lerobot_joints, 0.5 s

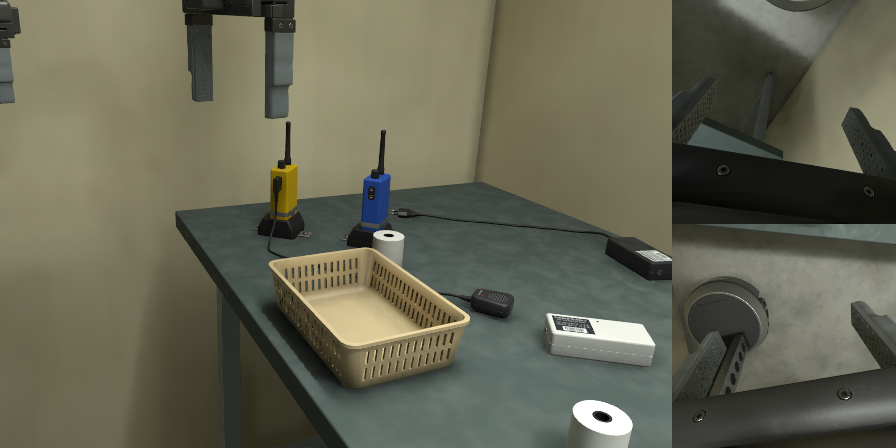R joints -16 127 18 115 -72 31 131, 396 -490 309, 0 0 -100, 0 -100 0, 110. L joints 124 -1 -93 127 -65 24 -138, 317 -1 265, 0 0 -100, 0 100 0, 110. Torso joints 767. Base. Camera 53 -974 387, 67 67 -33, 72 -70 4
{"right_j1.pos": -15.8, "right_j2.pos": 126.8, "right_j3.pos": 18.0, "right_j4.pos": 115.2, "right_j5.pos": -72.1, "right_j6.pos": 30.9, "right_j7.pos": 131.2, "right_grip.pos": 100, "left_j1.pos": 123.7, "left_j2.pos": -1.1, "left_j3.pos": -93.4, "left_j4.pos": 127.0, "left_j5.pos": -65.3, "left_j6.pos": 24.0, "left_j7.pos": -137.6, "left_grip.pos": 100, "t1.pos": 766.8, "forward.pos": 0.0, "left.pos": 0.0, "turn_left.pos": 0.0}

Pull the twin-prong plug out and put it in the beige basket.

{"right_j1.pos": -17.2, "right_j2.pos": 127.1, "right_j3.pos": 18.0, "right_j4.pos": 113.7, "right_j5.pos": -71.6, "right_j6.pos": 30.9, "right_j7.pos": 130.4, "right_grip.pos": 100, "left_j1.pos": 123.3, "left_j2.pos": -1.2, "left_j3.pos": -94.1, "left_j4.pos": 125.6, "left_j5.pos": -65.5, "left_j6.pos": 24.2, "left_j7.pos": -139.0, "left_grip.pos": 100, "t1.pos": 766.8, "forward.pos": 20.3, "left.pos": -0.4, "turn_left.pos": -2.7}
